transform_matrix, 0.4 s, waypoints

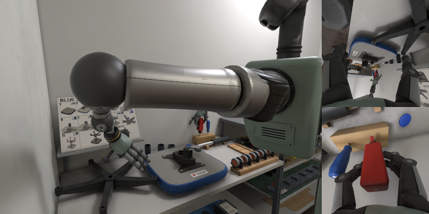R 717 -550 173, 28 -11 -95, 45 89 3, 36, tips 0 -28 144, 23 24 146, 0 26 146, -23 79 145. L 523 290 223, 7 -54 -84, 99 13 0, 126, tips 0 76 145, 23 -74 147, 0 -74 147, -23 -74 147. Base. Camera -57 690 568, 69 -70 -17, -71 -70 -2
right matrix: -0.846 0.454 0.281 0.717 0.440 0.891 -0.114 -0.550 -0.302 0.027 -0.953 0.173; gripper: 0.036; thumb: 0.000 -0.028 0.144; index: 0.023 0.024 0.146; middle: 0.000 0.026 0.146; ring: -0.023 0.079 0.145
left matrix: -0.112 0.991 0.073 0.523 0.832 0.134 -0.538 0.290 -0.543 0.001 -0.840 0.223; gripper: 0.126; thumb: 0.000 0.076 0.145; index: 0.023 -0.074 0.147; middle: 0.000 -0.074 0.147; ring: -0.023 -0.074 0.147
base: 0.000 0.000 0.000

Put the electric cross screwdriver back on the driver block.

right matrix: -0.844 0.453 0.285 0.717 0.438 0.891 -0.119 -0.550 -0.308 0.025 -0.951 0.174; gripper: 0.042; thumb: 0.000 -0.031 0.145; index: 0.023 0.028 0.146; middle: 0.000 0.029 0.146; ring: -0.023 0.080 0.145
left matrix: -0.115 0.991 0.069 0.523 0.830 0.134 -0.542 0.290 -0.546 -0.005 -0.837 0.223
base: 0.000 0.000 -0.001
